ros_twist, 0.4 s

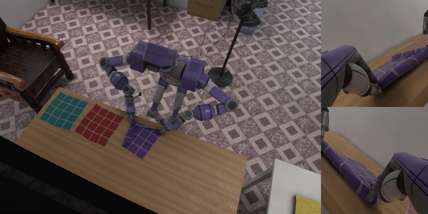R 422 -102 825, 49 29 -82, 70 43 57, 0, tips 5 52 120, 19 33 118, 6 47 62, -10 43 56. L 420 112 824, 47 -43 -77, -71 34 -62, 0, tips 14 -39 126, 17 -50 125, 7 -45 63, -10 -44 56. Base. Camera 995 343 2184, -48 -20 -86, -41 91 1

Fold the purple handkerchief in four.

right_twist: {linear: {x: 0.000, y: 0.000, z: 0.000}, angular: {x: 0.00, y: 0.00, z: 0.00}}
right_gripper: {position: 0.019}
right_thumb: {thumb_x: 0.002, thumb_y: -0.082, thumb_z: 0.008}
right_index: {index_x: -0.012, index_y: 0.080, index_z: 0.007}
right_middle: {middle_x: 0.000, middle_y: -0.004, middle_z: 0.025}
right_ring: {ring_x: 0.000, ring_y: -0.004, ring_z: 0.025}
left_twist: {linear: {x: -0.002, y: 0.003, z: -0.005}, angular: {x: 0.01, y: -0.11, z: 0.00}}
left_gripper: {position: 0.000}
left_thumb: {thumb_x: 0.000, thumb_y: 0.000, thumb_z: 0.000}
left_index: {index_x: 0.000, index_y: 0.000, index_z: 0.000}
left_middle: {middle_x: 0.000, middle_y: 0.000, middle_z: 0.000}
left_ring: {ring_x: 0.000, ring_y: 0.000, ring_z: 0.000}
cmd_vel: {linear: {x: 0.000, y: 0.000}, angular: {z: 0.000}}
